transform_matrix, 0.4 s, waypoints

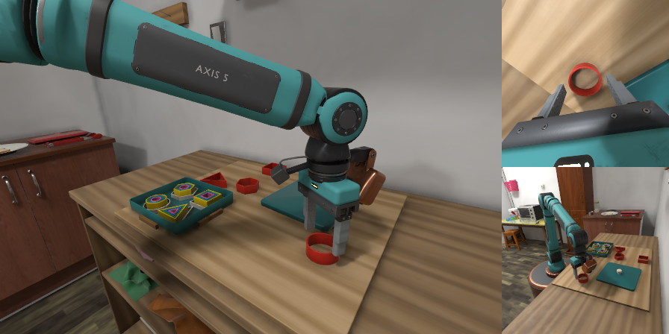R 667 -352 56, 0 0 -100, 39 92 0, 76. Base. Camera 304 -543 340, 65 68 -34, 71 -70 -5
matrix: -0.919 0.395 0.001 0.667 0.395 0.919 0.000 -0.352 -0.001 0.000 -1.000 0.056; gripper: 0.076
base: 0.000 0.000 0.000

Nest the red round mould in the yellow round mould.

matrix: -0.919 0.395 0.002 0.667 0.395 0.919 0.000 -0.352 -0.002 0.000 -1.000 0.039
